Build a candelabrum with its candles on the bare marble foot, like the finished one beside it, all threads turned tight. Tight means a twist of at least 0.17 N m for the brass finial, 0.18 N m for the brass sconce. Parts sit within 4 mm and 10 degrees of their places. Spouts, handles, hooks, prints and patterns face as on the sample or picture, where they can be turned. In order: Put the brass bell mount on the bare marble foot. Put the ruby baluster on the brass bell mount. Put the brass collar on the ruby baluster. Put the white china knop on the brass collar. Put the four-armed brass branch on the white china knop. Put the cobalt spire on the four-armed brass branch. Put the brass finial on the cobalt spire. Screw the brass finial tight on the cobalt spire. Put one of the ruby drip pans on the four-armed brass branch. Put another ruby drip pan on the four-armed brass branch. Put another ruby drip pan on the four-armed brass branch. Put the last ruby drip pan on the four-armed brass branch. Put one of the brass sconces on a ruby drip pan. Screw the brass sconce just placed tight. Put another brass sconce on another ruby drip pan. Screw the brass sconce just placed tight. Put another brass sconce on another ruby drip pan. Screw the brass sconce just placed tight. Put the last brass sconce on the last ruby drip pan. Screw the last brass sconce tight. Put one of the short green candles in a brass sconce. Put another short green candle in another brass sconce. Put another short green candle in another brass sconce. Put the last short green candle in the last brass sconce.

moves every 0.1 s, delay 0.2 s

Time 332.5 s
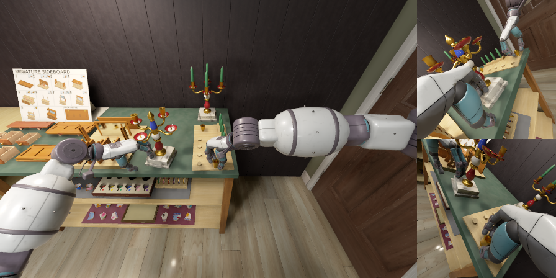C539 R510630365501600500442501582031t521532653i534583655m509584655e637557322 L429629367526593526431536437061t522483653i530401655m506401654e383623233 E476540

Rt500504500i500495500m500494499
Rt500503500i500495500m500494499
Rt500503500i500495500m500495500
Rt500503500i500495500m500499500
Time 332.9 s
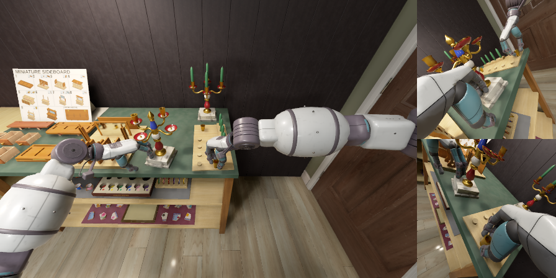C539 R510630365501600500442501582020t521536653i534577655m509577654e637556322 L429629367526593526431536437061t522483653i530401655m506401654e383623233 E476540

Rt500499500i500497500m500501500
Rt501505499i499498499m499497499
Rt501510497i499496498m499494498
Rt501508498i499497499m499496499
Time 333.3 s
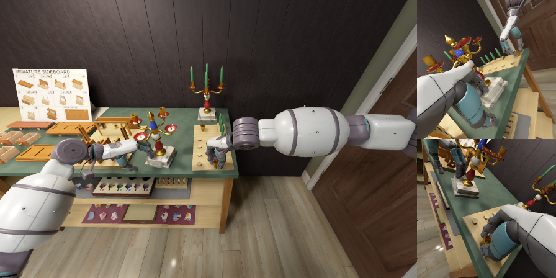C539 R510630365501600500442501582017t521537653i534574655m510575655e637556322 L429629367526593526431536437061t522483653i530401655m506401654e383623233 E476540

Rt501509498i499496499m500497499
Rm500496498
Rt501509498i499494498m500495498
hold
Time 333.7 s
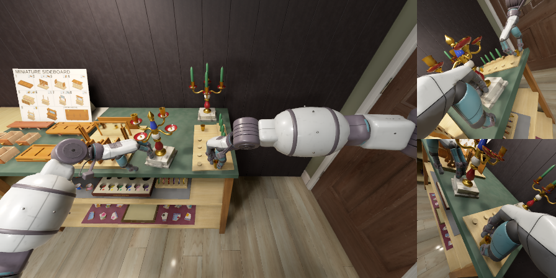C539 R510630365501600500442501582015t521538653i533574655m509573654e637556322 L429629367526593526431536437061t522483653i530401655m506401654e383623233 E476540

hold
R499492502
R498480502
R493465503t500510497 Lm500508502
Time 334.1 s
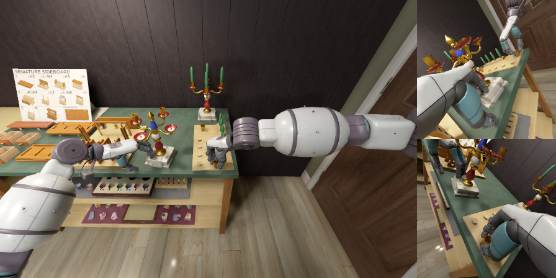C539 R510630365501600500442501582015t521538653i533574655m509573654e637556322 L429629367526593526431536437061t522483653i530401655m506401654e383623233 E476540

R487457504500499500500e494486508
R476452507500497500500t501512497i499494498m500495498e485484516
R468454509499494500500t501513497i499493498m500494498
R467457509499489500500
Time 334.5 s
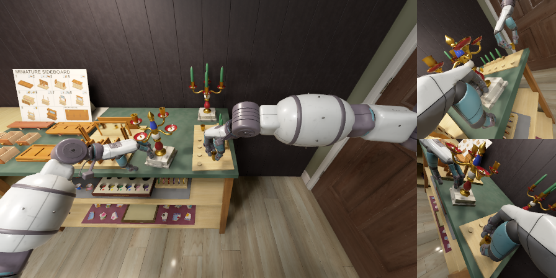C539 R506615366500600500441500581015t521538653i533574655m509573654e636553323 L429629367526593526431536437061t522483653i530401655m506401655e383623233 E476540

R473461508500484500500
R479464506500480500500m499493497 Lm500507500
R483468505500479500500
R485471505499479500500
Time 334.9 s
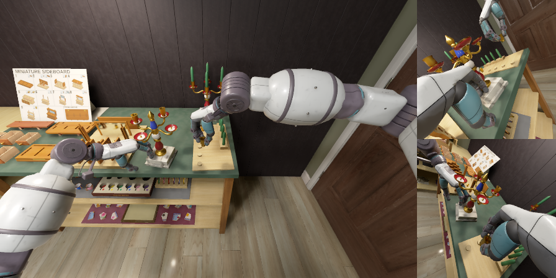C539 R495598369500600500428500570014t521538653i534573655m509573655e628548330 L429628367526593526431536437061t522483653i530401655m506401655e383623233 E476540

R486472505499480500500e491489507
R485472505499480501500
R481472505500480501500
R473475507500480500500
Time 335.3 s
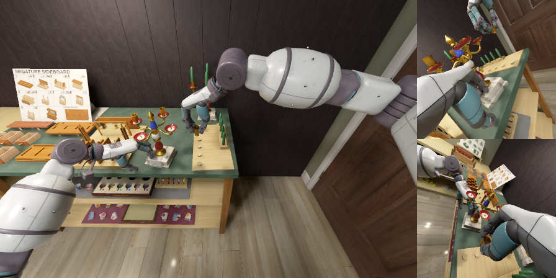C539 R489585370501600500411501546014t521538653i534573655m509573654e624544334 L429629367526593526431536437061t522483653i530401655m506401654e383623233 E476540

R464478509500482500500
R456489511499488500500e457497523 Lm501507501
R453501512499494500500e457498521
R462512510
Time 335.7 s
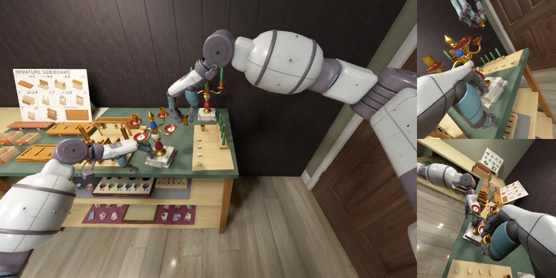C539 R477575372500600500402500521014t521538653i534573655m509573654e613542340 L429629367525593526431536437061t522483653i530401655m506401654e383623233 E476540

R476516507
R490513504
hold
hold
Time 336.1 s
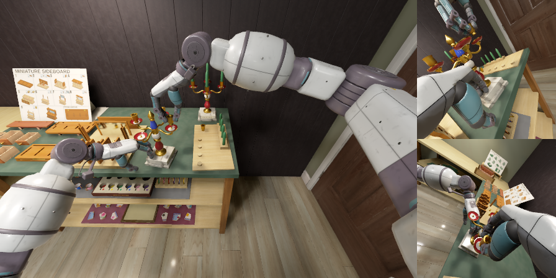C539 R465577374501600499402501518014t521538653i534573655m509573654e600542346 L429628367526593526431536437061t522483653i530401655m506401654e383623233 E476540

hold
hold
R499503503
R498505504
R498507505
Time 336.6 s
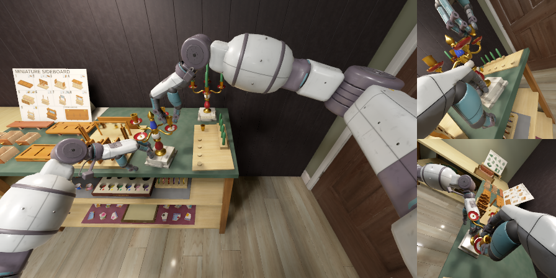C539 R464579374500600499402500518014t521538653i534573655m509573654e599542347 L429628367526593526431536437061t522483653i530401655m506401654e383623233 E476540

R498507504
R499506503 Lm500508502
R499505503
R499506503
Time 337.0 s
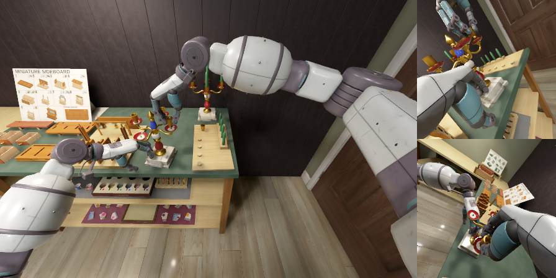C539 R464580375500600499402500518014t521538653i534573655m509573654e598543347 L429628367526593526431536437061t522483653i530401655m506401654e383623233 E476540

R499506502
R499506502
hold
R499504502 Lm500507501
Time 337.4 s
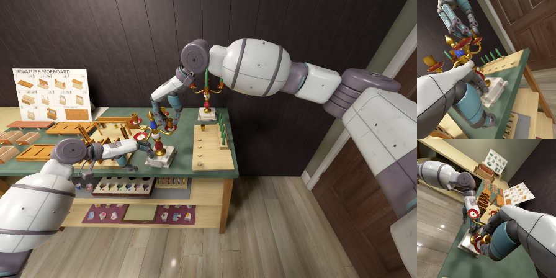C539 R464582375500600500402500518014t521538653i534573655m509573654e598544347 L429628367526593526431536437061t522483653i530401655m506401655e383623233 E476540

R499504502 Lm500507500
hold
hold
hold
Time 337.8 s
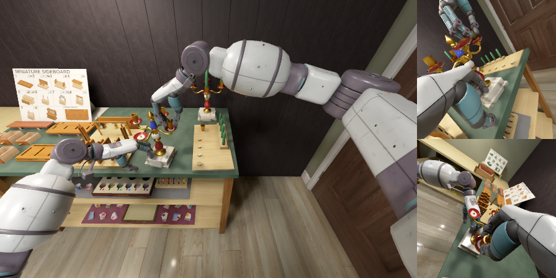C539 R464583375500600500402500518014t521538653i534573655m509573654e599545347 L429628367526593526431536437061t522483653i530401655m506401655e383623233 E476540

Rt501515496i499493497
R500502501500502500500i499492497
R500502501500511500500t501516495m500493497
R499502501500521500500t501517495
R499503501500532500500i498492497
R499503501500538499500t503516495m499491496
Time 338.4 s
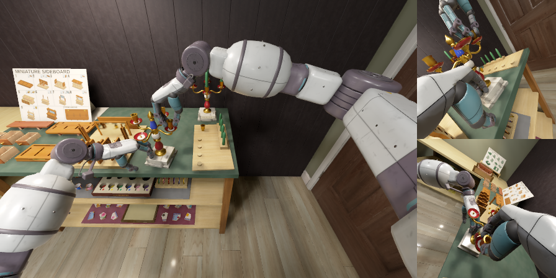C539 R464583375500600500403500524014t520539653i534573654m509573654e599544346 L429628367526593526431536437061t522483653i530401655m506401654e383623233 E476540

R498502501500543499500
R498502501500546500500
R498502501500549500500t504517495i498491497
R498502502500550499500t504518495m500490496
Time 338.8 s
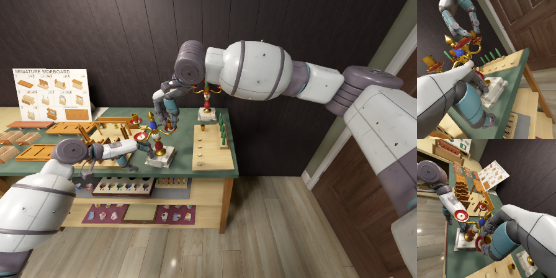C539 R464583375500600499426501567013t519539652i534573654m508573654e598542347 L429629367526593526431536437061t522483653i530401655m506401654e383623233 E476540

R498502502500551499500i498490497e451493512 Lm500507502
R497503501501551499500t504518495e447491511
R497503501500551498500e446473509
R497503501500551498500e444452505 Lm500507501
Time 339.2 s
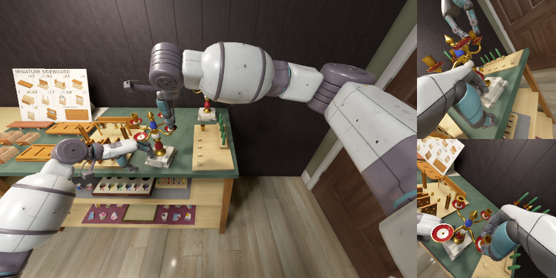C539 R464583375499600499485501599013t520539653i534573654m509573654e584541351 L429629367526593526431536437061t522483653i530401655m506401654e383623233 E476540

R497502502500546498500t505516495i498491497m500491496e450444500
R497502502500538498500e460454497 Le500500503
R498502503500526499500e473472497
R498503502500513499500t505515496i498492497
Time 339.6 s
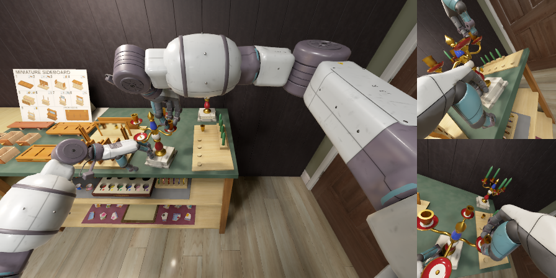C539 R463584375499600500551500586013t519540653i534573654m509574654e564527354 L429629367526593526431536437061t522483653i530401655m506401655e383623233 E476540

Lm501507501
Ri498491497
Rt504516495
R499502502
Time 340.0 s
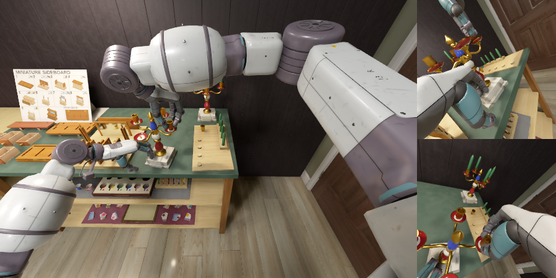C539 R463584375500600501569500572013t520539653i534573654m509574654e557520353 L429629367526593526431536437061t522483653i530401655m506401655e383623233 E476540

hold
hold
R498502502
R499502502
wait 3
Rt504515496
Rt502507498i499496498m499496498e499495499
R498503503499498500500t499500500i500501500m500500501
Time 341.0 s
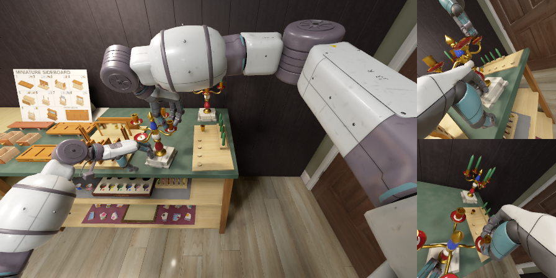C539 R464584375500600501569500572013t521539653i534573654m510573654e558520353 L429629367526593526431536437061t522483653i530401655m506401654e383623233 E476540

R498503503499489500500t500499500m500501500e508491498
R498503502499478500500
R499503502500464500500t500499500i500501500m500501500
R499503502500454501500t500499500i500501500m500501500e546498495
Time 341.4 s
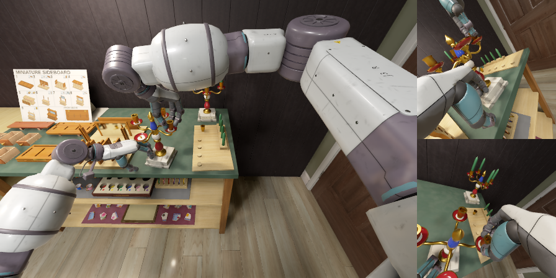C539 R463584375500600500562500579016t520538653i534575655m509575655e559518352 L429630367526593526431536437061t522483653i530401655m506401654e383623233 E476540

R500501502500449501500t500497500i500503500m501503500
R500501502500448501500m501503499e556505491
R500499503500448501500t500499500 Lm500507501e501495502
R500501503499449501500t500501500 L501515500
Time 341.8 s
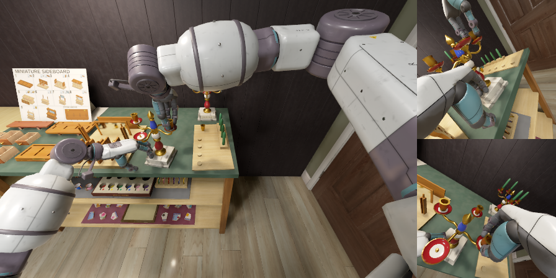C539 R464583374501600500504500600021t520536653i534577655m510578655e574515350 L429628367526593526431536437061t522483653i530401655m506401654e383622233 E476540

R501501502499452502500i500502500m499502500
R501504503499455502500 L501516500
R500501503499458502500t501500501e526513493 L501517501e501499503
R499501503499461501500i499501500 Le501499503
